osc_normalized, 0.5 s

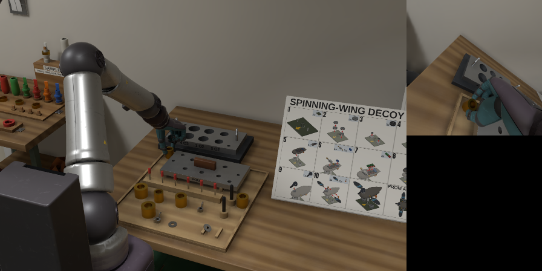R 665 106 44, 0 0 -100, 98 -19 0, 13, tips 15 28 125, 15 68 126, 6 43 74, -10 40 66, -22 39 60. Base. Camera -688 -551 943, 81 32 -49, 36 -93 -1

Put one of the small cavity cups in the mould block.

[0.059, -0.055, 0.192, 0.000, 0.000, 0.000, 1.00, 0.008, 0.121, -0.045, 0.022, -0.137, -0.044, 0.002, -0.002, -0.032, 0.001, 0.000, -0.032, 0.006, -0.001, -0.022, 0.000, 0.000, 0.000]
